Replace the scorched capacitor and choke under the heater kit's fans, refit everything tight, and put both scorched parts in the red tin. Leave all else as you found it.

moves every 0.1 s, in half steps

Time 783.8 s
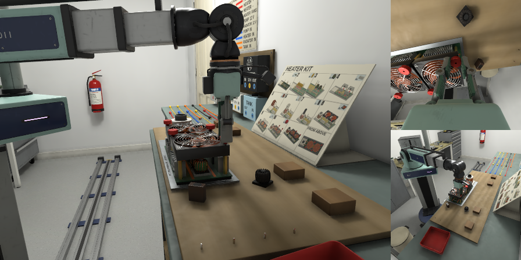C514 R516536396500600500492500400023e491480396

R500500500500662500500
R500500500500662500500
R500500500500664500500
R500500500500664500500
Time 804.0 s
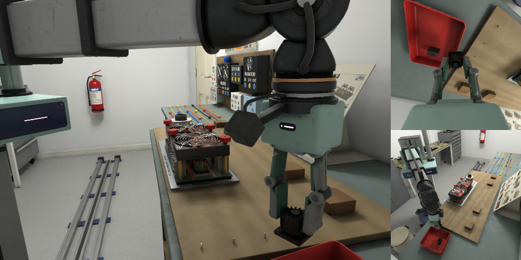C514 R528542322500600500442500581031e505485333

R482492399500554500500
R487494425498540500500
R492496454498524500500
R495498476
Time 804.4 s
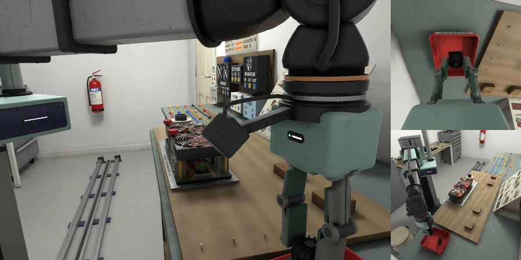C514 R525541308500600500465500594031e504484320

R496498490500506500500
hold
R500500500
hold
hold
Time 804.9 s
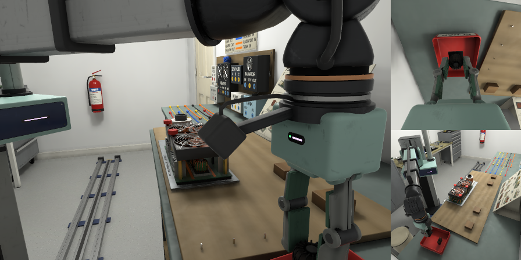C514 R525541307500600500468500595031e503484319

R502512502
R504526504
R506546504
R506558504
